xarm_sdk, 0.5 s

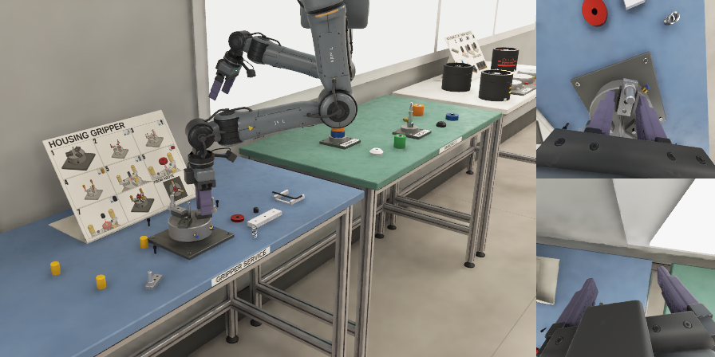R 427 -332 263, 43 -10 -90, -21 -98 0, 94. L 328 292 89, 0 0 -100, -49 87 0, 34. Base. Camera -79 1684 727, 15 -92 -36, -99 -16 -1
right.set_servo_cartesian([427.5, -331.7, 263.0, 179.9, -25.9, -12.4])
right.set_gripper_position(850)
left.set_servo_cartesian([327.6, 292.3, 88.9, -180.0, 0.0, -150.6])
left.set_gripper_position(311)
base.move(0.0, 0.0, 0.0)

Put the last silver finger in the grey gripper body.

right.set_servo_cartesian([427.3, -331.8, 263.0, 179.9, -25.9, -12.4])
left.set_servo_cartesian([327.7, 294.7, 107.1, -180.0, -0.1, -150.4])
left.set_gripper_position(275)
base.move(0.0, 0.1, 0.0)
